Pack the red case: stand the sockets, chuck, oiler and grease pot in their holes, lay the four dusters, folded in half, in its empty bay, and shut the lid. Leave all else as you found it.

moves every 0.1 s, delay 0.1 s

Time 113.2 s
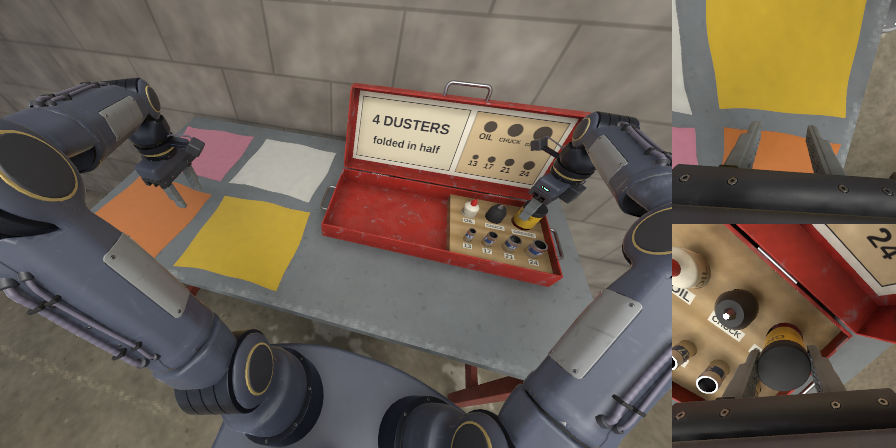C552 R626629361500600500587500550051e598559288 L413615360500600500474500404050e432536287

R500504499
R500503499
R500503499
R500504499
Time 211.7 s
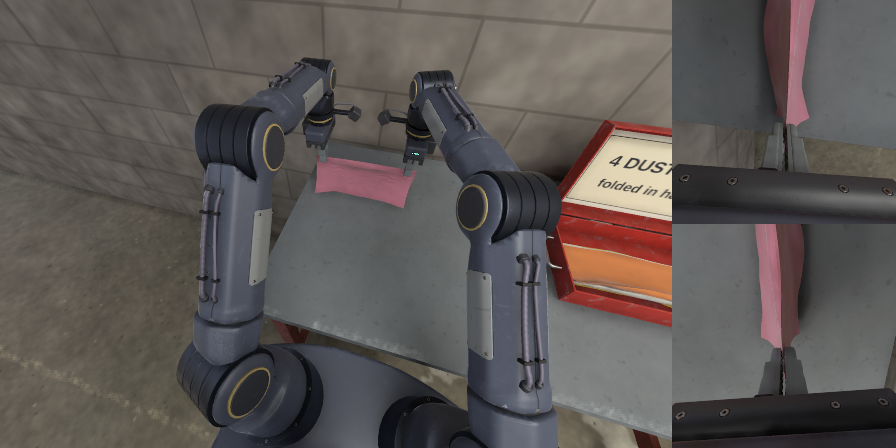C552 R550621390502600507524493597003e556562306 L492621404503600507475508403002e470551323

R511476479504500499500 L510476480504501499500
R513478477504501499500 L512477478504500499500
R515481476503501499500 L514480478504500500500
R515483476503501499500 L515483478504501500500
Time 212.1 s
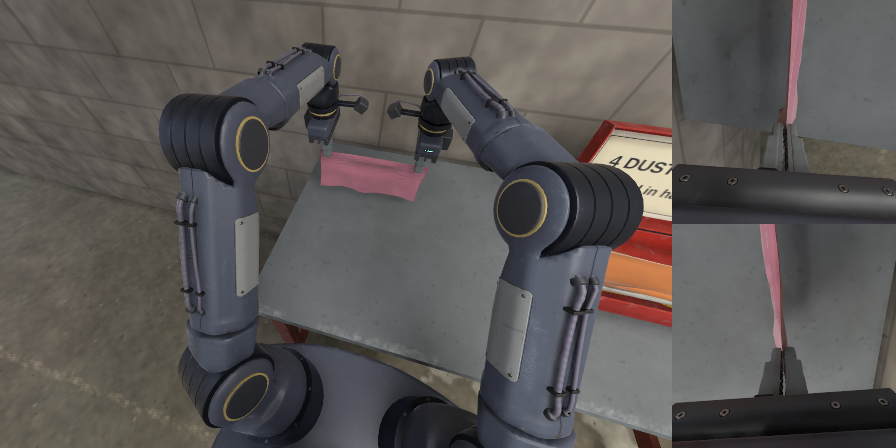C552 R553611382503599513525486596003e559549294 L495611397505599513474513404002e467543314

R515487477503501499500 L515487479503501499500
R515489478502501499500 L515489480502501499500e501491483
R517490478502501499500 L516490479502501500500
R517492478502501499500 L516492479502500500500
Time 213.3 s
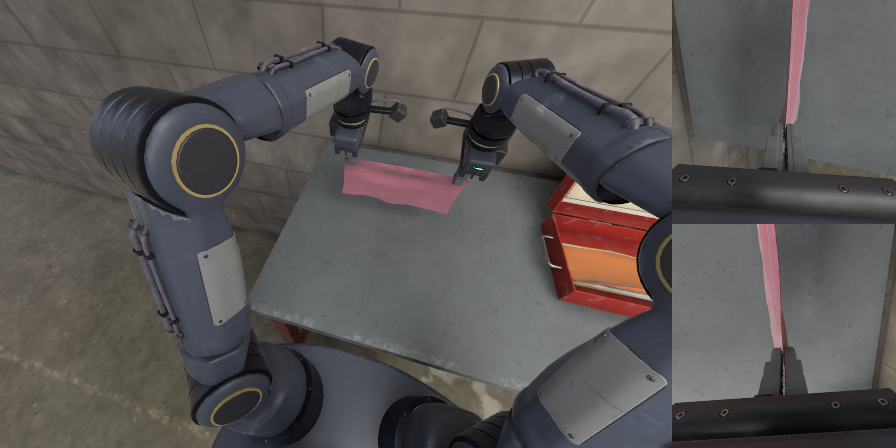C552 R569601361505598521527478594003e570536270 L511601377507598521472522406002e466535298

hold
hold
hold
hold
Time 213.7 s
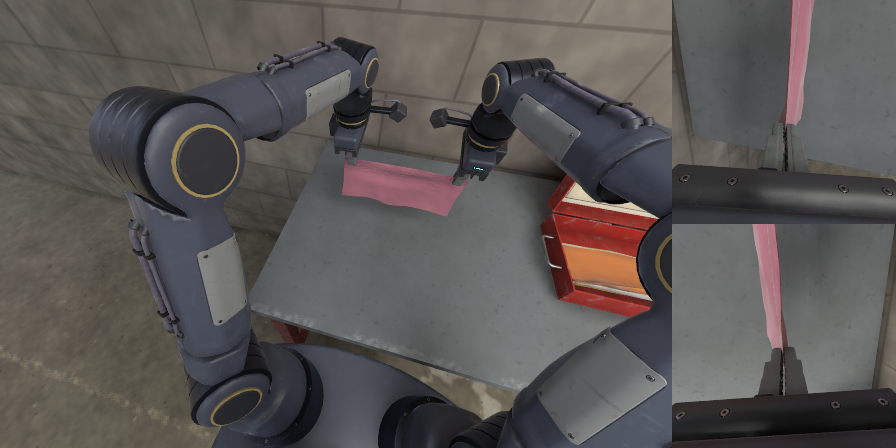C552 R569601361505598521527478594003e570536270 L511601377507598521472522406002e466535299

hold
hold
hold
hold
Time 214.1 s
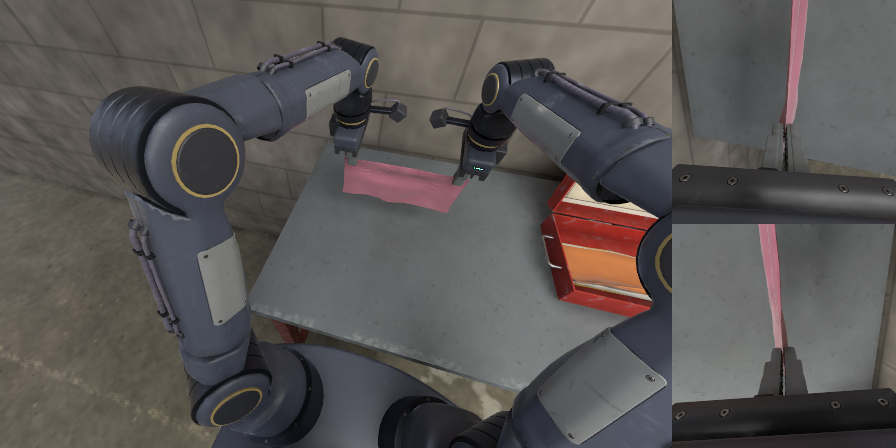C552 R569601361505598521527478594003e570536270 L511601377507598521472522406002e466535299

hold
hold
hold
hold
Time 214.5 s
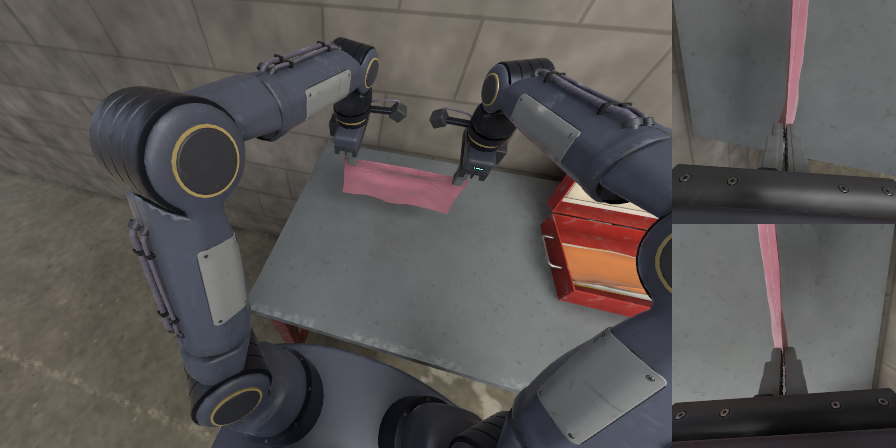C552 R569601361505598521527478594003e570536270 L511601377507598521472522406002e466535299

hold
hold
hold
hold
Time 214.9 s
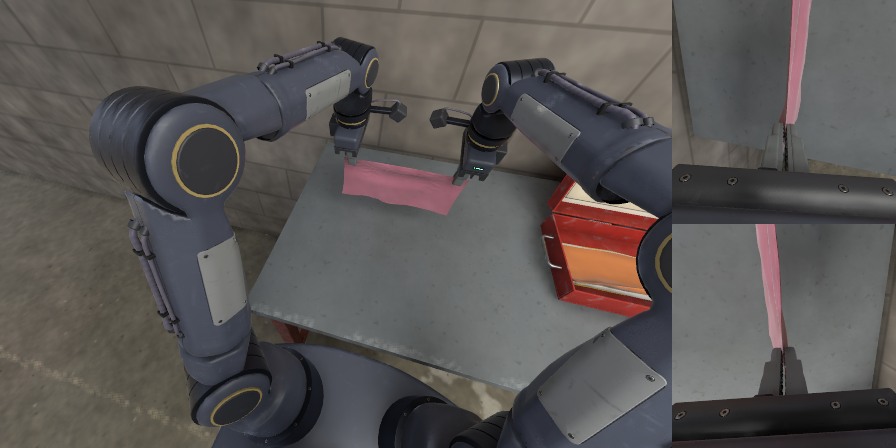C552 R569601361505598521527478594003e570536270 L511601377507598521472522406002e466535299

hold
hold
hold
hold
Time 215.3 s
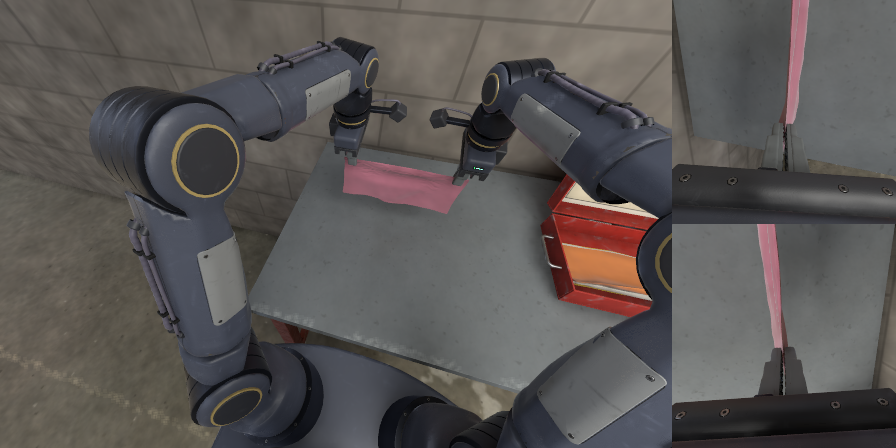C552 R569601361505598521527478594003e570536270 L511601377507598521472522406002e466535299

hold
hold
hold
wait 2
B500496500
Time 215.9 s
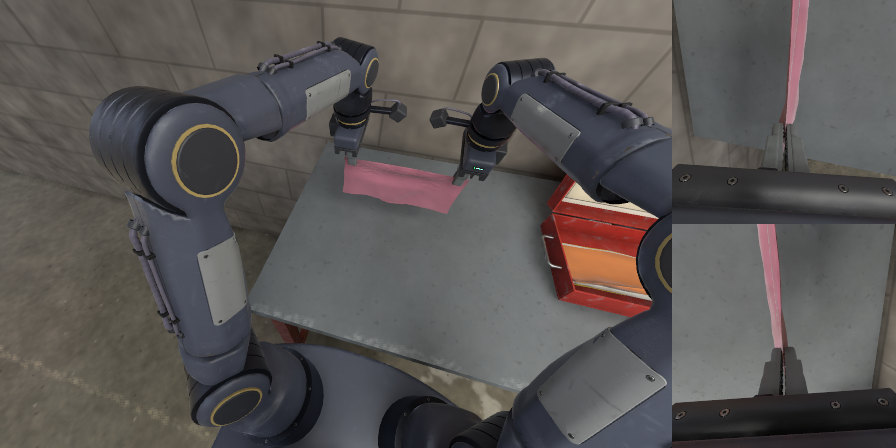C552 R569601361505598521527478594003e570536270 L511601377507598521472522406002e466535299

B500490500
R502500498 B500481500
B499474500
B499466501
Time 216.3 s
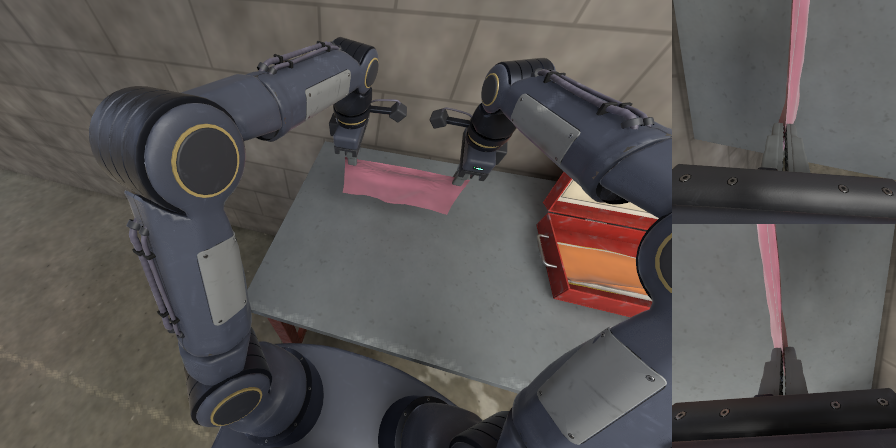C552 R569601361506598521527478594003e570536270 L511601377507598521472522406002e466535298

B499459501
B499453500
B499447500
B499442501
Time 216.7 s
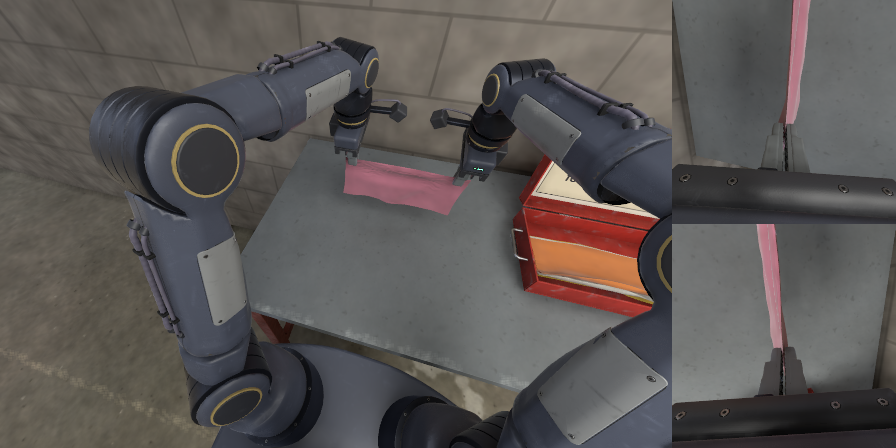C552 R569601361505598521527478594003e570536270 L511601377507598521472522406002e466535298

B499439501
B498434500
B498432500
B499430501
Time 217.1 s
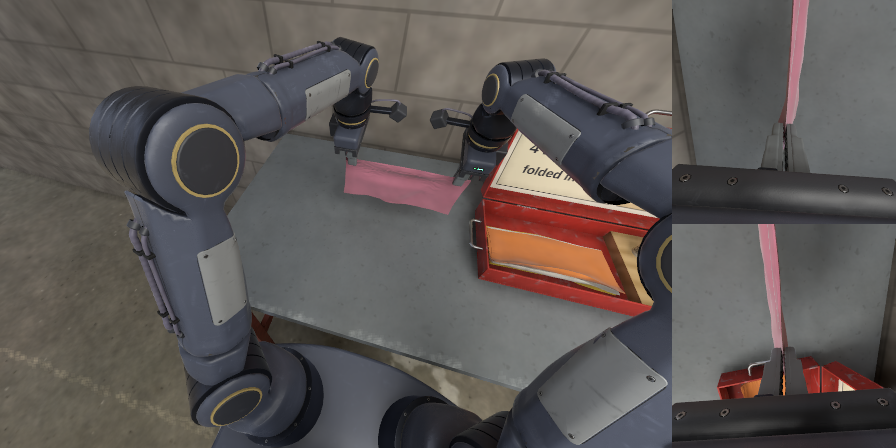C552 R569602361505598521527478594003e570536270 L511601377507598521472522406002e466535298

B499429501
B498430501
B498430500
B499431500
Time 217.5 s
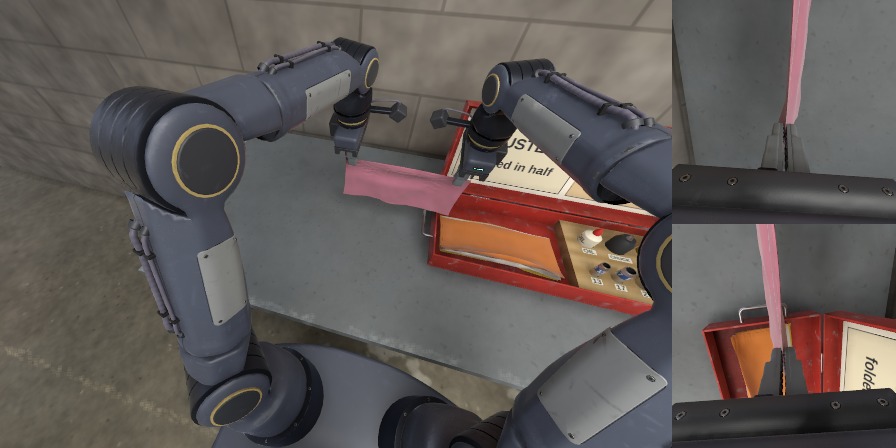C552 R569602361505598521527478594003e570536270 L511601377507598521472522406002e466535298

B499436501
B499438501
B499444500
B499449500
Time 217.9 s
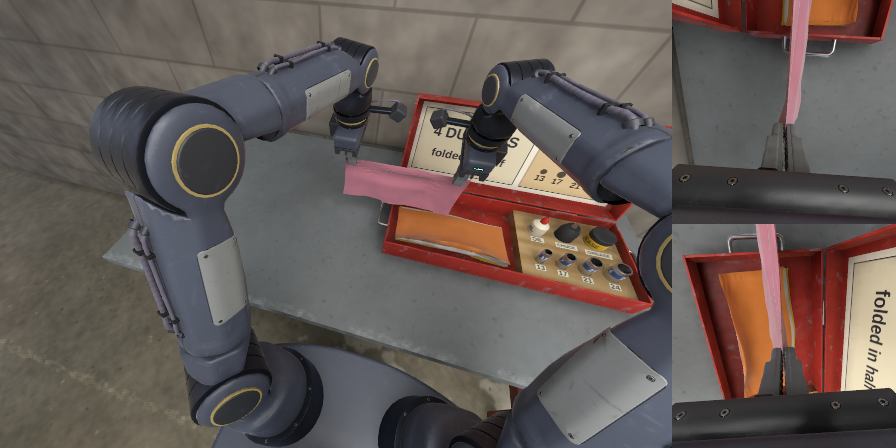C552 R569602361505598521527478594003e573536269 L511601377507598521472522406002e469535298

B499454501
B499461501
B499468500
B499476500
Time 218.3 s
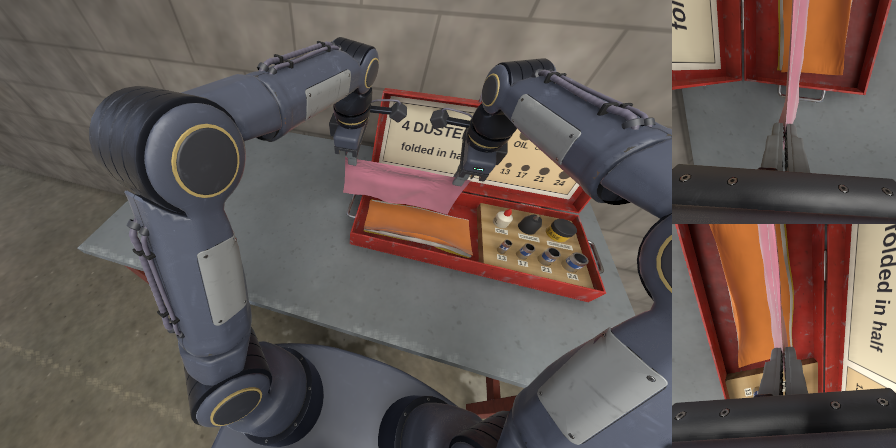C552 R569602361505598521527478594003e571536270 L511601377507598521472522406002e467535298

B500483500
B500491500
hold
hold
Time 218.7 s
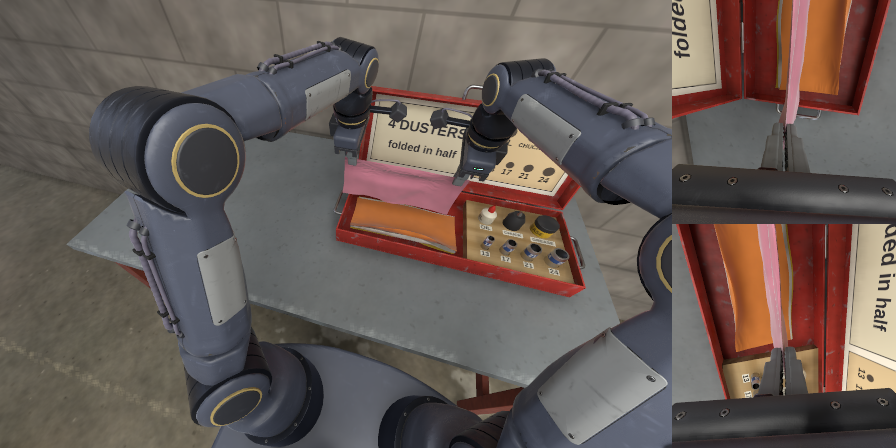C552 R569602361505598521527478594003e570536270 L511601378507598521472522406002e466535299

hold
hold
hold
R500499499
hold
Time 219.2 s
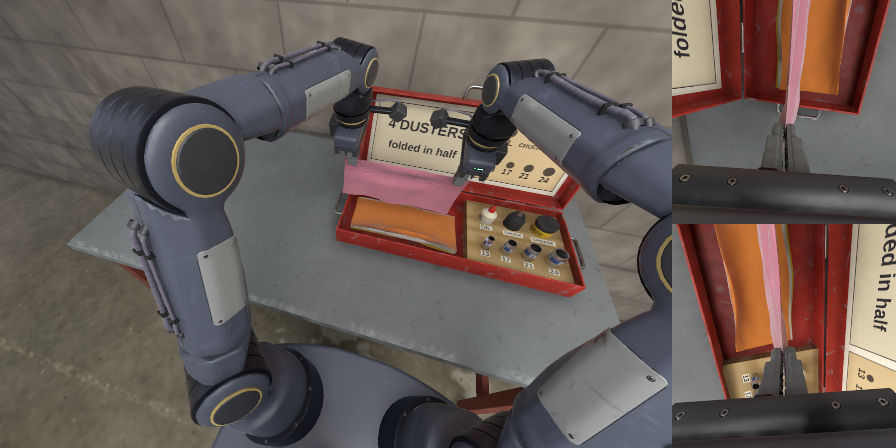C552 R569602361505598521527478594003e570536270 L511601377507598521472522406002e466535299

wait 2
R510501505501500499500 L511502505502500500500
R520503510503501498500 L522504511503499500500
R524505512503501498500 L525505513503499500500
R521505511503500499500 L521505511504500499500
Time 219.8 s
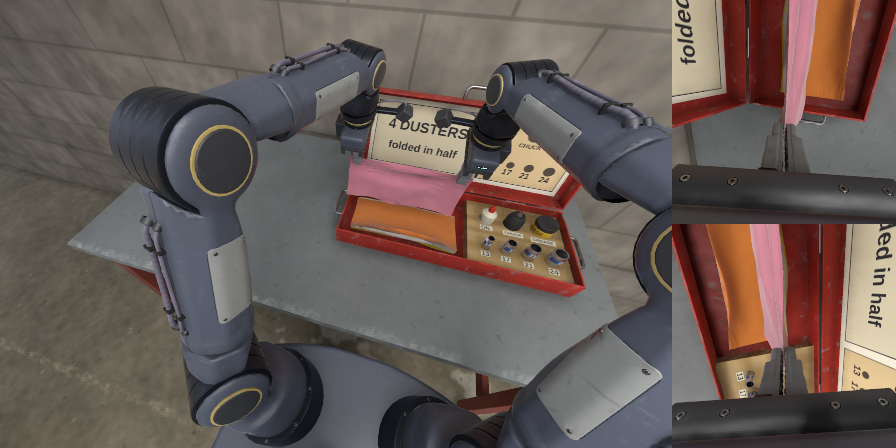C552 R573602363507597523527476593003e571537272 L515602380507597523473524407002e470536301

R515506510503500499500 L515505509504500499500
R510506509504500499500 L511506508503500499500
R506507508503500499500 L506507508503500499500
R503508507503500499500 L503508508503500499500
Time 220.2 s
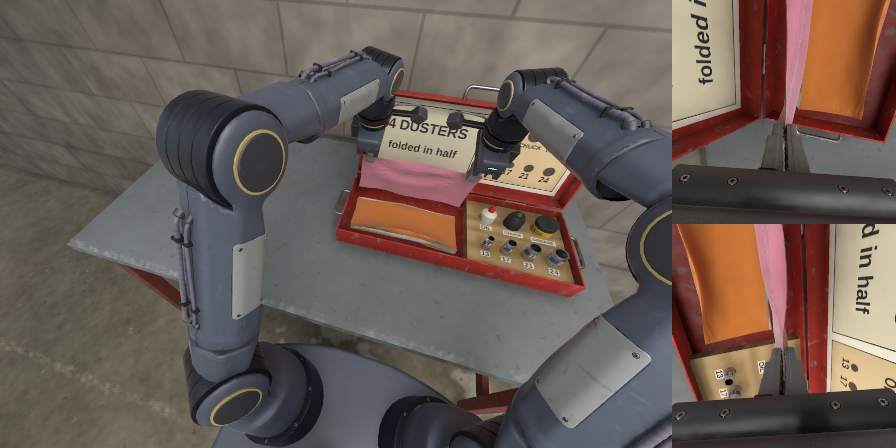C552 R580605368508596528527471592003e572538274 L523605385507596527473528408002e475539304

R502509507503500499500 L501509507503500499500
R502509505502500499500 L501509505503500499500
R501510503502500499500 L501510504
R501509502502500500500 L501509503502500499500
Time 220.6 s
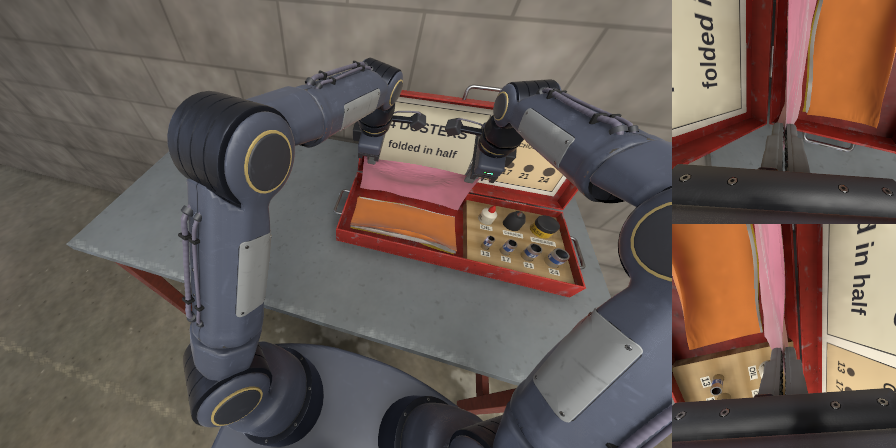C552 R581609371509595531526468591003e572539276 L524609388509595531474532409002e476540305

R500505501502500500500 L500506500
hold
R499499499
hold
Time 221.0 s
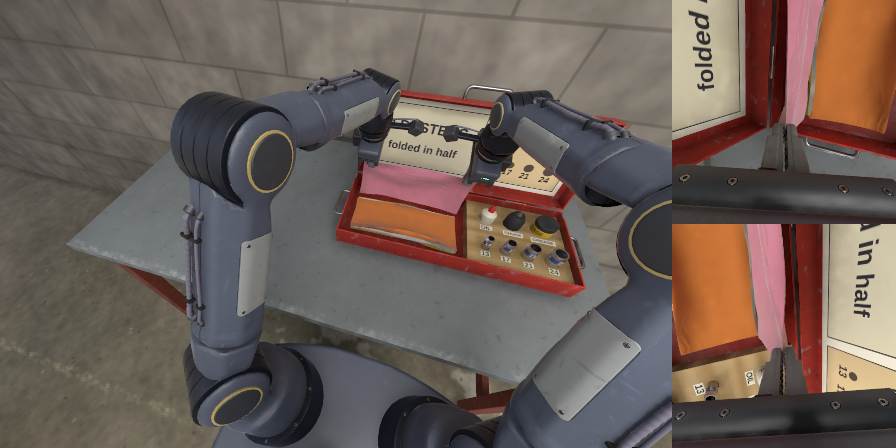C552 R582612372509594533526466590003e572539276 L524612389510594533474534410002e476540305

L500499500
hold
hold
R499499500
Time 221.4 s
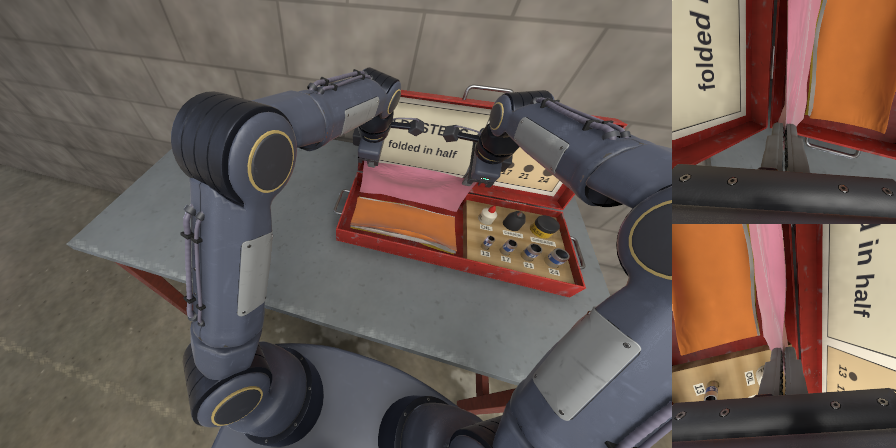C552 R582612372509594533526466590003e572539276 L524612389510594533474534410002e477540305

hold
hold
hold
hold
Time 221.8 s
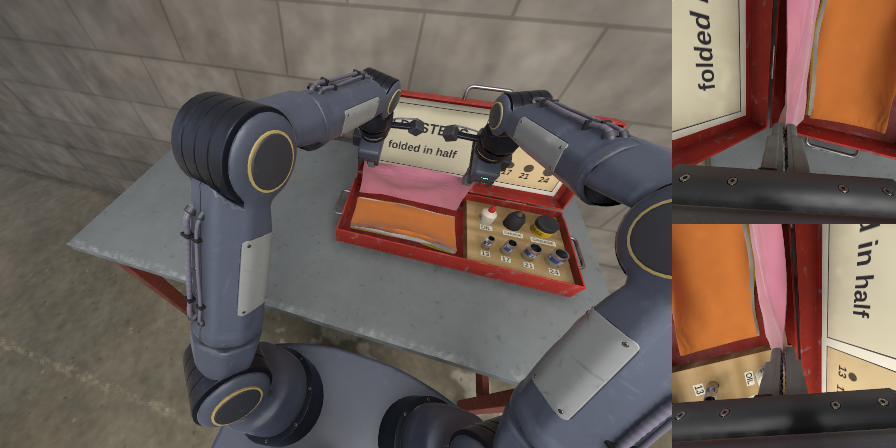C552 R581612373509594533526466590003e572540277 L524612389510594533474534410002e477540305

hold
hold
hold
hold
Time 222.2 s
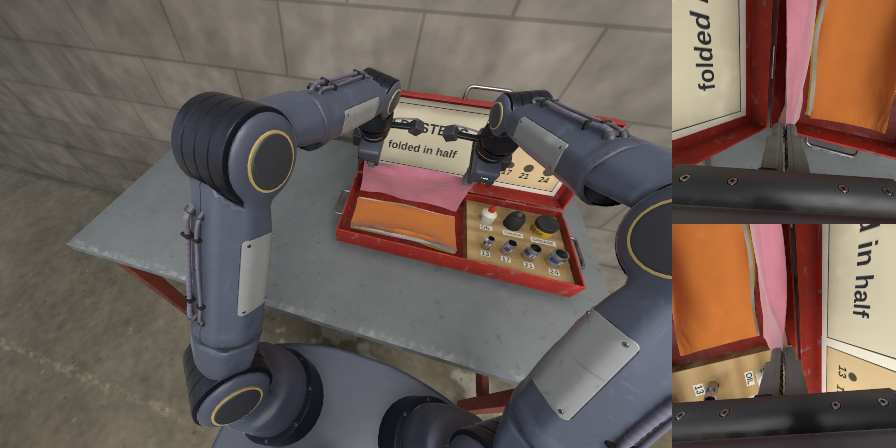C552 R581612373509594533526466590003e572540277 L524612389510594533474534410002e477540305

hold
hold
hold
hold
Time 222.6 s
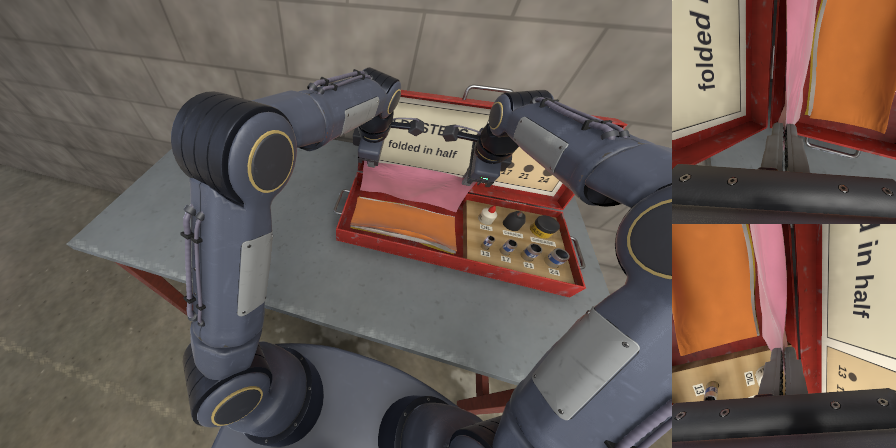C552 R581612373509594533526466590003e572540276 L524612389510594533474534410002e477540305

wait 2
R499503497 L499503497501500500500
R498507495 L498506495
R498508493501500499500 L497507494502501500500
R498507493 L497507494
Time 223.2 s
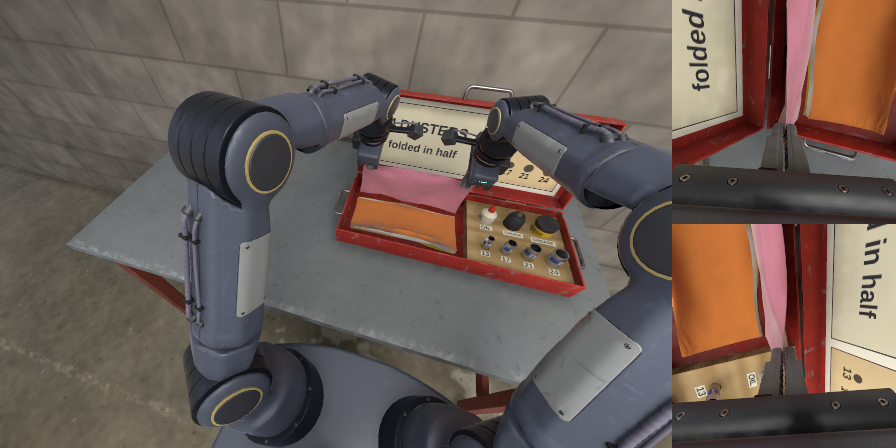C552 R581614371510594533526465590003e572539276 L524614388510594534474535410002e476540305

R497507492502500500500 L497507493501500499500
R497507492502501500500 L497508492502500499500
R497507491502500499500 L497507491
R497507491502500499500 L497507490502500500500
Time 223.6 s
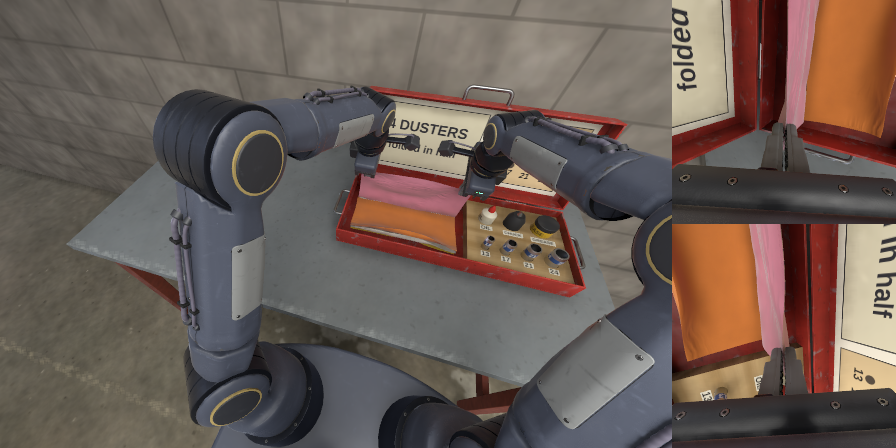C552 R580617369510593535526463589003e572538273 L523617386511593536474537411002e475538303

R497507490502500499500 L497507490503500499500
R497507489502500499500 L497507490503500499500
R496509488503500499500 L496509489502500499500
R497510488 L496510488502500499500
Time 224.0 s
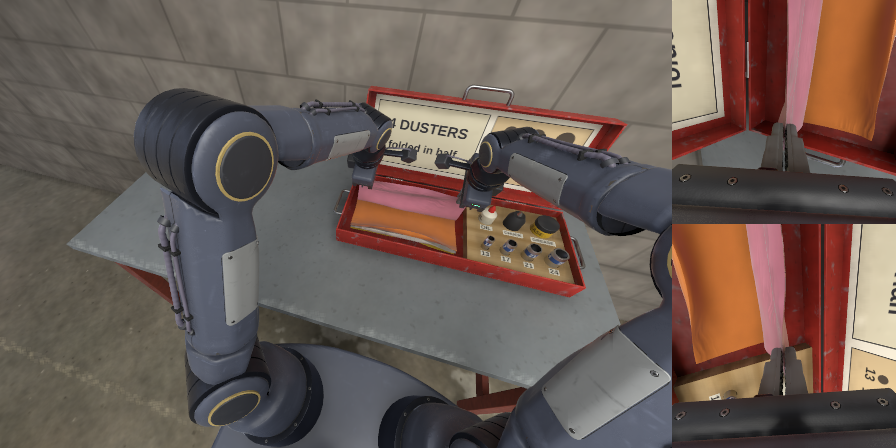C552 R579621365511592538526460588003e572536270 L522621382511591539474541412002e473537300

R496511487502500500500 L496511487503500500500
R496511487502500499500 L496512486
R496511487503500499500 L496512486502500499500
R496510488 L496510488502500499500
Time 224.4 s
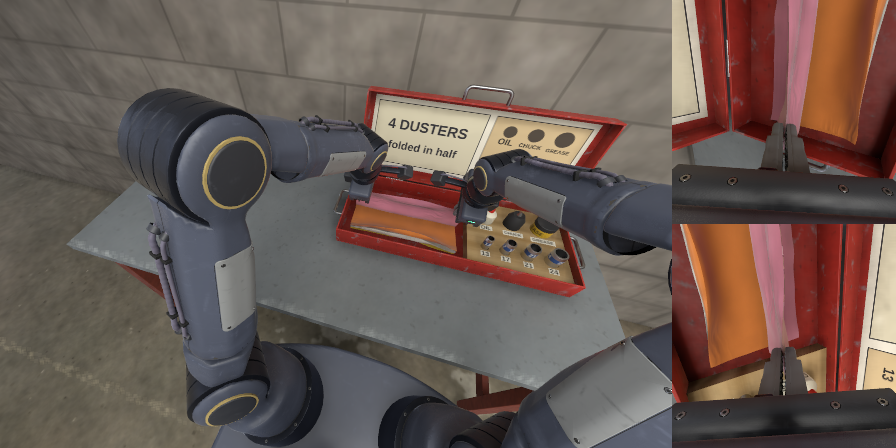C552 R578626360512590541525457587003e572535267 L520626376512590542474543414002e472535297

R496510488502500500500 L496510489502500499500
R497510488502500499500 L497510489503500499500
R497510489502500499500 L496509489
R497508490503500499500 L496508489502500500500
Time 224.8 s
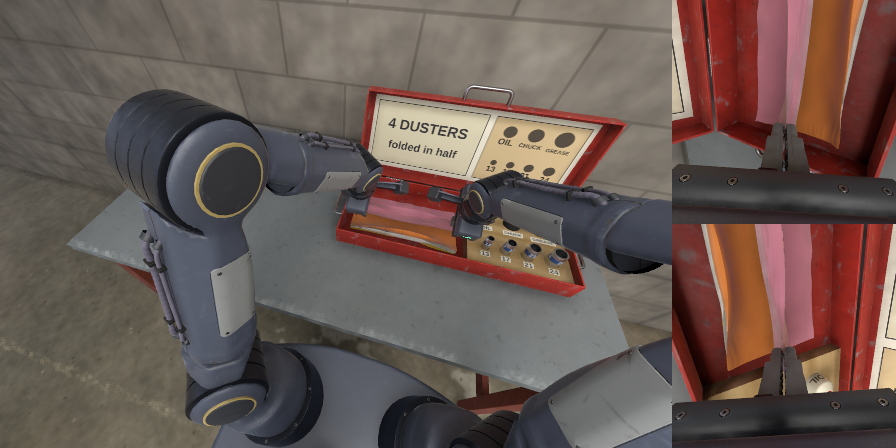C552 R576631354513588545525453585003e571534264 L519631371513588545475547416002e472534294

R497508490 L497508490502500499500
R497507490502500500500 L497507491502500499500
R497507490 L497506491502500500500
R496506490501500499500 L497506490502500500500
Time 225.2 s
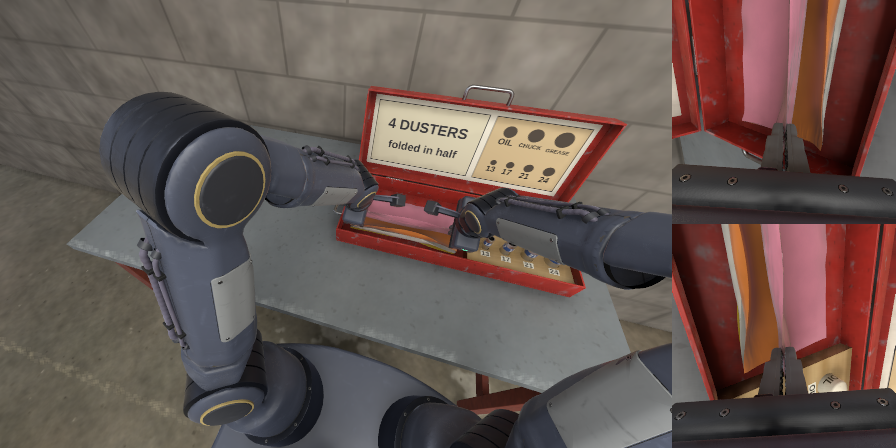C552 R575635350514587548524450583003e569533263 L518635367514587548475550417002e473533291

R497505490501500499500 L497506490
R497504491 L497504491501500500500
R498503492 L497503492
R498502492 L497503492
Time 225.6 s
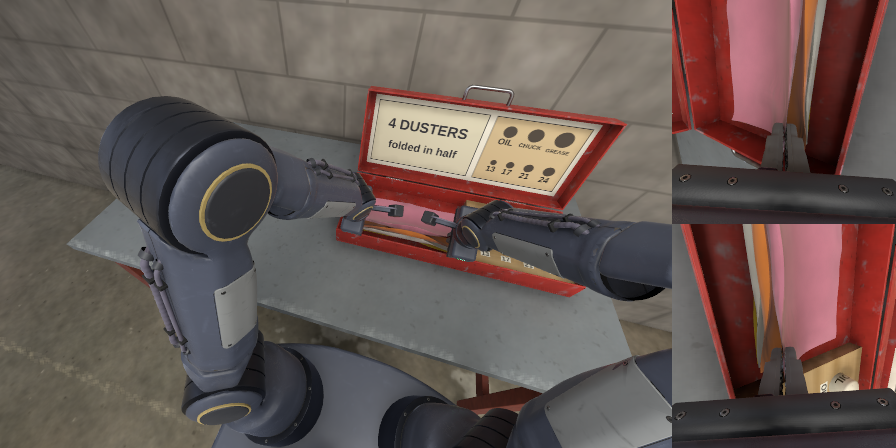C552 R574637347514586549524449583003e567533261 L517637364514586549475551418002e475533288

R497502492 L497502492499499500500
R497501493499500500500 L498501493
R499500495 L499500495
hold
